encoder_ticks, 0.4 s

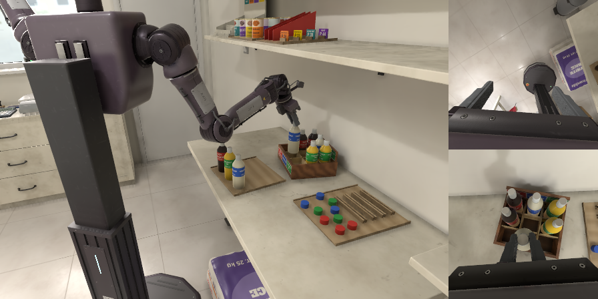R joints 11 19 29 90 -4 -82 26, 511 -579 222, 30 -38 -88, -79 -61 -1, 21. L joints -18 137 32 109 -79 44 135, 433 298 507, 0 0 -100, 0 -100 0, 110. Torso joints 936. Base. Camera -700 -607 647, 87 26 -42, 27 -96 -4
2172,2263,2379,3068,2002,1120,2349,21,1848,3608,2416,3289,1154,2544,3581,110,936,0,0,2048

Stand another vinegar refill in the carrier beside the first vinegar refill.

2246,2331,2397,2922,1949,1172,2372,0,1849,3606,2416,3291,1153,2543,3581,110,936,0,0,2048
